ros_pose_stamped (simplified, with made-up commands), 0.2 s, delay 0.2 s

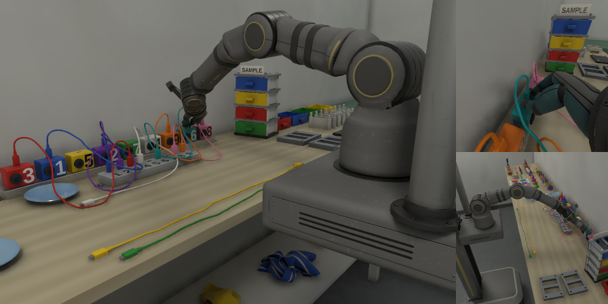R 722 -195 76, 69 -3 -72, -3 -100 2, 0, tips 17 31 104, 13 50 105, 5 37 53. Base. Camera -162 674 326, 62 -74 -26, -77 -64 0
pose: {position: {x: 0.7222, y: -0.1948, z: 0.0759}, orientation: {x: 0.928, y: -0.009, z: 0.372, w: 0.013}}
gripper: {position: 0.0003}
thumb: {thumb_x: 0.0175, thumb_y: 0.0307, thumb_z: 0.1036}
index: {index_x: 0.0132, index_y: 0.0497, index_z: 0.1050}
middle: {middle_x: 0.0052, middle_y: 0.0373, middle_z: 0.0528}
base: {forward: 0.0000, left: 0.0000, turn_left: 0.000}

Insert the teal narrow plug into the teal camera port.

pose: {position: {x: 0.7259, y: -0.1947, z: 0.0762}, orientation: {x: 0.928, y: -0.009, z: 0.372, w: 0.013}}
gripper: {position: 0.0000}
thumb: {thumb_x: 0.0140, thumb_y: 0.0396, thumb_z: 0.1016}
index: {index_x: 0.0152, index_y: 0.0398, index_z: 0.1020}
middle: {middle_x: 0.0051, middle_y: 0.0374, middle_z: 0.0528}
base: {forward: 0.0000, left: -0.0001, turn_left: 0.000}
